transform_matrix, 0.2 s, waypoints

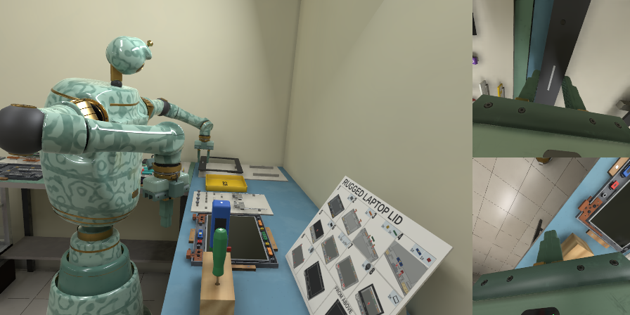R 368 -359 146, 0 0 -100, 55 84 0, 0. L 294 720 56, -1 -1 -100, 99 13 -1, 41. Base. Camera 565 -1101 488, -4 98 -21, 100 6 7
right matrix: -0.837 0.547 0.004 0.368 0.547 0.837 0.002 -0.359 -0.003 0.004 -1.000 0.146; gripper: 0.000
left matrix: -0.125 0.992 -0.009 0.294 0.992 0.125 -0.005 0.720 -0.004 -0.009 -1.000 0.056; gripper: 0.041
base: 0.000 0.000 0.000

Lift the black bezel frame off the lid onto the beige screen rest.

left matrix: -0.125 0.992 -0.008 0.295 0.992 0.125 -0.006 0.719 -0.005 -0.009 -1.000 0.055; gripper: 0.031
